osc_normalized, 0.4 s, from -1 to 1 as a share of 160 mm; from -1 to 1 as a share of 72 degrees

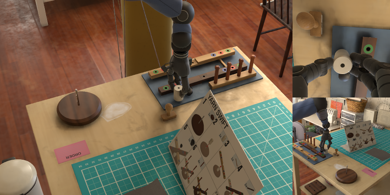R 821 -6 968, 0 0 -100, -97 -26 0, 32, tips 0 -27 176, 15 28 178, -15 27 177. Base. Camera 2104 -316 2163, -72 9 -69, 15 99 -2

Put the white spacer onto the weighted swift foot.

[-0.004, -0.066, 0.287, 0.000, 0.000, 0.000, 0.78, 0.000, 0.037, -0.009, 0.000, -0.031, -0.011, 0.000, -0.025, -0.006, 0.000, 0.000, 0.000]
